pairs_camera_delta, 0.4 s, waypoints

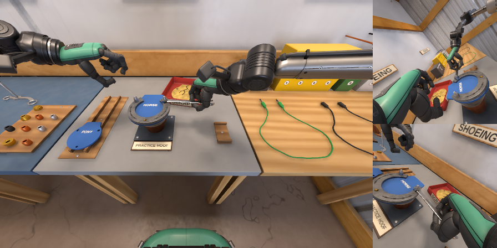R 25 -55 419, -29 65 70, -39 -75 53, 0, tips 17 44 105, 19 53 109, 6 45 63, -10 44 55, -22 42 50. L -202 -140 385, 51 45 73, -80 55 22, 16, tips 17 -25 106, 17 -69 108, 6 -44 74, -10 -40 66, -22 -39 59. Base. Head 0 34. Camera 371, 0 -68 -73

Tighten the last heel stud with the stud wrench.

R: position x=-5 y=+13 z=-6 rotation rx=+1.7 ry=+3.5 rz=+8.5 thumb thumb_x=+2 thumb_y=+13 thumb_z=-8 index index_x=+3 index_y=-14 index_z=-10 middle middle_x=+0 middle_y=+0 middle_z=+0 ring ring_x=+0 ring_y=+0 ring_z=+0 little little_x=+0 little_y=+0 little_z=+0 | L: position x=+0 y=+0 z=+0 grip=-1 thumb thumb_x=+0 thumb_y=+0 thumb_z=+0 index index_x=+0 index_y=+0 index_z=+0 middle middle_x=+0 middle_y=+0 middle_z=+0 ring ring_x=+0 ring_y=+0 ring_z=+0 little little_x=+0 little_y=+0 little_z=+0 | base forward=+0 left=+0 turn_left=+0.0
